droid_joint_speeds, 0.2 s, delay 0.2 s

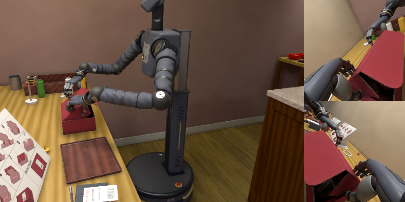R joints 33 29 -39 98 61 -49 -9, 567 -43 905, 12 37 -92, 66 67 35, 54, tips 15 13 124, 21 84 125, 4 80 125, -12 81 122, -27 83 109. L joints 29 54 -38 101 84 -38 -19, 553 196 906, 16 -36 -92, -72 59 -36, 53, tips 15 -13 124, 20 -82 125, 4 -80 125, -12 -80 122, -27 -81 109. Torso joints 715. Base. Camera 554 1522 1480, -28 -88 -37, -96 29 2

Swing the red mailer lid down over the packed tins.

[0.00, 0.00, 0.00, 0.00, 0.00, 0.00, 0.00, 0.44, 0.000, 0.000, 0.000, 0.000, -0.009, 0.000, 0.000, 0.000, 0.000, 0.000, 0.000, 0.000, 0.000, 0.000, 0.000, 0.00, -0.01, 0.00, -0.01, 0.00, 0.00, 0.00, 0.46, 0.000, 0.000, 0.000, 0.005, 0.005, 0.004, 0.000, 0.000, 0.000, 0.000, 0.000, 0.000, 0.000, 0.000, 0.000, 0.000, 0.000, 0.000, 0.00]
